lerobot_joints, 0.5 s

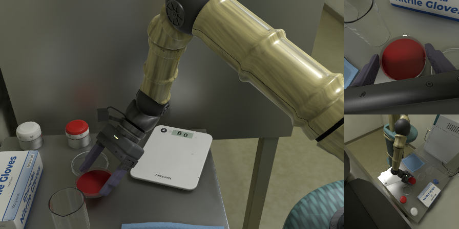R joints 48 63 -7 95 78 59 28, 510 -315 51, 63 45 -64, 58 -81 0, 84. Torso joints 778. Camera 376 285 647, -6 -81 -58, -100 7 0
{"j1.pos": 48.2, "j2.pos": 62.5, "j3.pos": -7.3, "j4.pos": 94.7, "j5.pos": 77.9, "j6.pos": 58.5, "j7.pos": 27.6, "grip.pos": 77, "t1.pos": 777.8}

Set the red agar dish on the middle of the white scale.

{"j1.pos": 54.2, "j2.pos": 57.3, "j3.pos": -6.0, "j4.pos": 109.1, "j5.pos": 95.3, "j6.pos": 52.0, "j7.pos": 19.0, "grip.pos": 74, "t1.pos": 777.8}
